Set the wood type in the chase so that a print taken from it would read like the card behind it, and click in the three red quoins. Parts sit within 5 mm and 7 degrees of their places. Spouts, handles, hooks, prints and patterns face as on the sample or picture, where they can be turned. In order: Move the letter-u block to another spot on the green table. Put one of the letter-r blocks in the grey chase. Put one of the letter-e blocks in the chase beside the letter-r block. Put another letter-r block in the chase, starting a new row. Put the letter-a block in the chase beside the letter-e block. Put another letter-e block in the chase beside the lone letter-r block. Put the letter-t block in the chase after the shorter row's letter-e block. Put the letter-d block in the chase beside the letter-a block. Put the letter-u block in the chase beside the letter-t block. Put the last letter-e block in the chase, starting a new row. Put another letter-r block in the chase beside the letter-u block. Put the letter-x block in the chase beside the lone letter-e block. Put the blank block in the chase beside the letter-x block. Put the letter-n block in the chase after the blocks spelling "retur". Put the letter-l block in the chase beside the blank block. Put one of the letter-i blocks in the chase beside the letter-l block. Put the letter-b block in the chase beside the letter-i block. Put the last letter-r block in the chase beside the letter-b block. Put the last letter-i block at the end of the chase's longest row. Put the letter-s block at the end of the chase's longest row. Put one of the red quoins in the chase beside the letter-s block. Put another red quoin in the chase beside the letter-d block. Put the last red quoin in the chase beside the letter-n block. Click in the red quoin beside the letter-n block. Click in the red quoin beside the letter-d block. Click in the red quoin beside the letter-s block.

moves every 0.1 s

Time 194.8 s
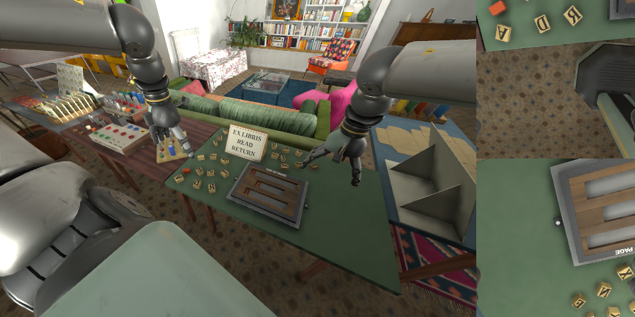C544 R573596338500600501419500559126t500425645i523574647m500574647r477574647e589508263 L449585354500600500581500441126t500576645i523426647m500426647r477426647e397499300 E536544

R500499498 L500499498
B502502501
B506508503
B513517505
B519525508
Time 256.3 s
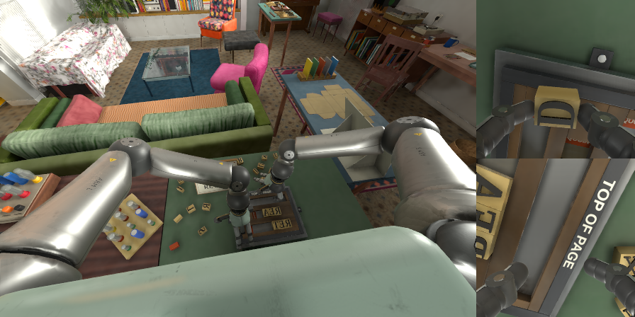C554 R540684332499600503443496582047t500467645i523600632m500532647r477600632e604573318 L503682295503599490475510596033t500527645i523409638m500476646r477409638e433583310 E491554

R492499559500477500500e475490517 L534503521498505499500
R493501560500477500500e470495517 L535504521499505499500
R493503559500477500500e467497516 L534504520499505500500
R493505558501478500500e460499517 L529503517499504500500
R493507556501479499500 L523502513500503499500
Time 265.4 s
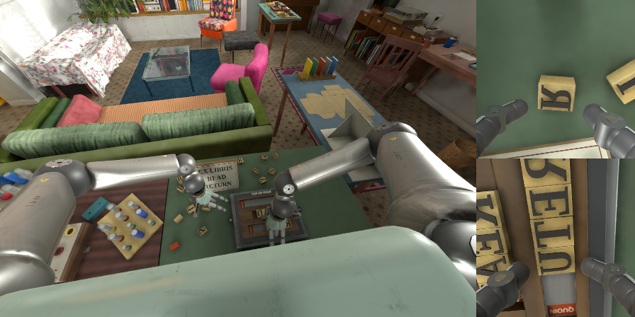C554 R537688296500600498511498401044t500468645i523599632m500530647r477600631e598579320 L462691319502600500401502514047t500533645i523398629m500469647r477398629e397587296 E491554

R500497499500522500500r500503498
R500499499500528499500
R500499499501532499500
R501500501501533500500
R503499507500534500500
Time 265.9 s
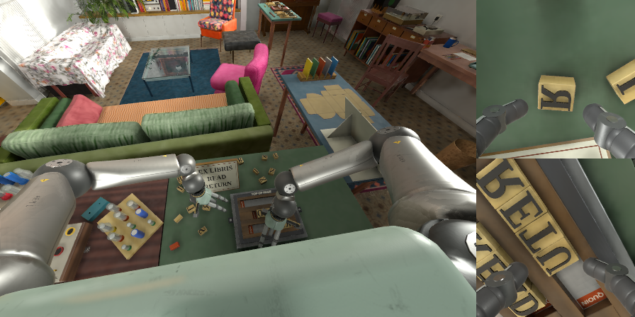C554 R537687297499600499459499409047t500467645i523602629m500531647r477603629e601581318 L462691319502600500401502514047t500533645i523398629m500469647r477398629e398587296 E491554

R508497521500534500500e513492495
R515496535501534500500
R523494547500534500500
R528493555500533500500
R527493558501534500500
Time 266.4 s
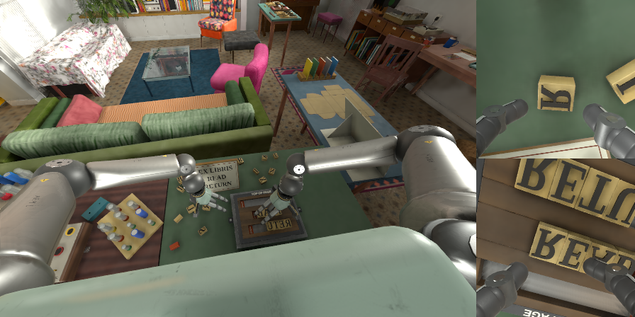C554 R546685315499600500415499447047t500467645i523602629m500531647r477603629e612575313 L462691319502600500401502514047t500533645i523398629m500469647r477398629e397587296 E491554

R521494555501533499500
R509495552500533499500e491495509
R498496552500534500500e482498515
R490497551501531499500
R484498548501527499500
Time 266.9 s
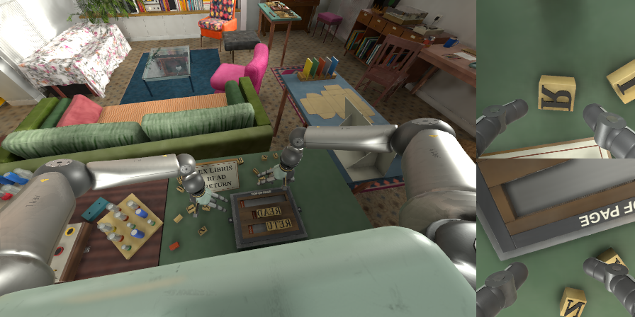C554 R551683348500600501401500514047t500467645i523602629m500531647r477603629e607573317 L462691319502600500401502514047t500533645i523398629m500469647r477398629e397587296 E491554

R474500544500518500500
R464501543500510500500
R454501541
R449502540
R452501537e430504517
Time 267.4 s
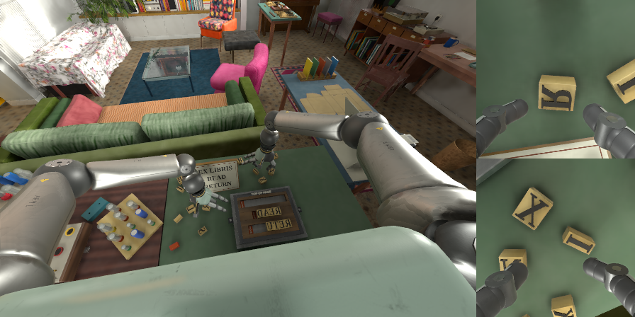C554 R533684369500600500405500533047t500467645i523602629m500531647r477603629e579577328 L462691319502600500401502514047t500533645i523397629m500469647r477398629e397587296 E491554

R460501533e434502510
R475500523
R489499510
R498499503
R501499500
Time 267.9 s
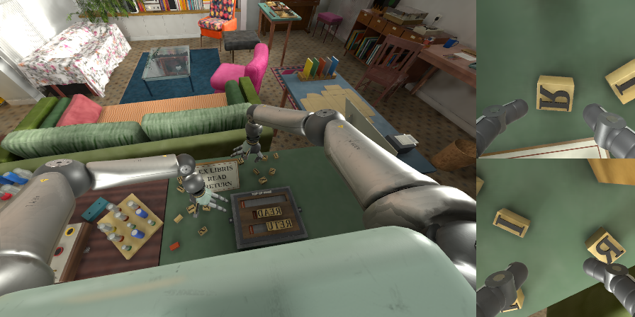C554 R518684382500600500405500532047t500467645i523602629m500531647r477603629e559577330 L462691319502600500401502514047t500533645i523398629m500469647r477398629e398587296 E491554

hold
hold
hold
hold
R501499498
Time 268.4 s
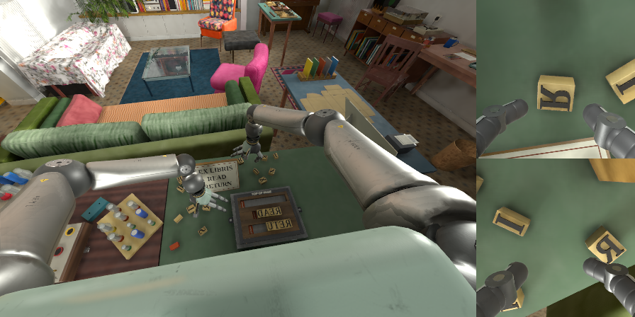C554 R518684383500600501405500532047t500467645i523602629m500531647r477603629e559577330 L462691319502600500401502514047t500533645i523398629m500469647r477398629e398587296 E491554

hold
R501499498
hold
R501499498
hold
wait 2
